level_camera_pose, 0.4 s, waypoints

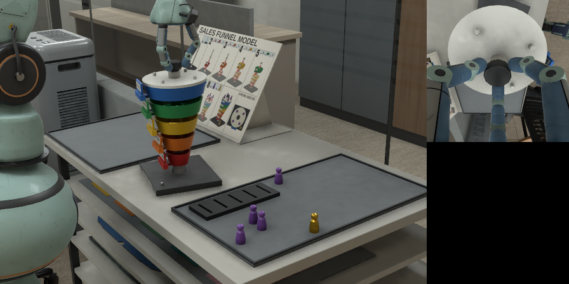R -100 319 1407, 0 100 1, -100 0 -8, 33, tips 0 -25 147, 21 11 148, -21 13 147. Base. Camera 1389, -1 34 94, 100 3 0
R475580602500600501400500492033t500500500i500500500m500500500 B500500500

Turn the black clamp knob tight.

R475580602501600500431500573013t500530483i464480473m535479475
